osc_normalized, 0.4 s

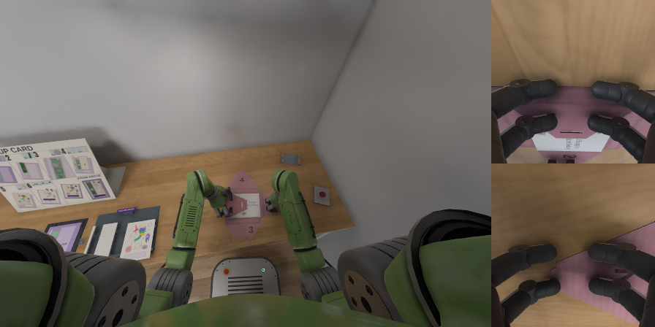R 367 -176 1, 0 -10 -99, 0 99 -10, 26, tips 18 -21 131, 18 21 130, -18 22 130, -18 -20 130. L 386 66 6, 0 -35 -94, 100 0 0, 28, tips 18 23 131, 18 -21 131, -18 -22 130, -18 22 130. Base. Head -2 55. Camera 102 -3 747, 57 -2 -82, -4 -100 0

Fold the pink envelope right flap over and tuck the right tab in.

[0.004, -0.058, 0.035, 0.199, -0.007, 0.001, 0.56, 0.000, 0.000, 0.000, 0.000, 0.000, 0.000, 0.000, 0.000, 0.000, 0.000, 0.000, 0.000, 0.000, 0.000, 0.000, 0.000, 0.000, 0.000, 0.47, 0.007, -0.006, -0.003, 0.000, 0.000, 0.000, 0.000, 0.000, 0.000, 0.000, 0.000, 0.000, 0.000, 0.000, 0.000, 0.000, 0.000]
